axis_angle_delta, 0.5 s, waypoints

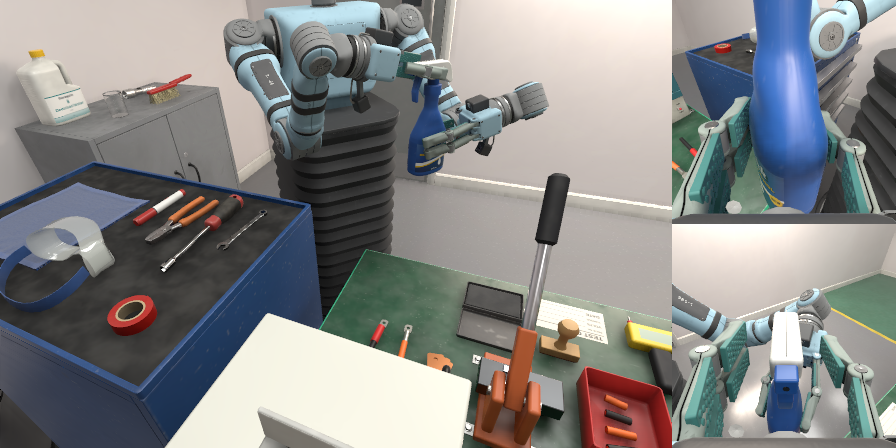R 409 52 418, -15 95 -26, 99 16 0, 65. L 406 72 276, -15 -96 -25, -99 15 0, 55. Camera 1024 -350 580, -78 27 -57, 36 93 -5

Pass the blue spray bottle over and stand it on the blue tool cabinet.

right position: -0.1 0.0 0.0; gripper: 0.0
left position: 0.0 0.0 0.1; rotation: -0.94 -0.33 -0.11 0.1; gripper: 4.6
